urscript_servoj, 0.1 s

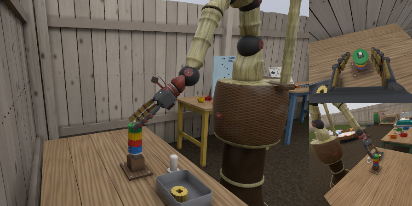R joints -24 15 64 71 -120 29 -34, 723 181 204, 75 -12 -65, -17 -99 0, 74. Torso joints 320. Camera 937 979 474, -33 -92 -22, -94 34 0
servoj([-0.4165, 0.2623, 1.1252, 1.2378, -2.0858, 0.4981, -0.5899])
rq_move(111)
set_torso([0.320])

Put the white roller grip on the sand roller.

servoj([-0.4270, 0.2282, 1.1292, 1.2700, -2.0761, 0.5040, -0.5906])
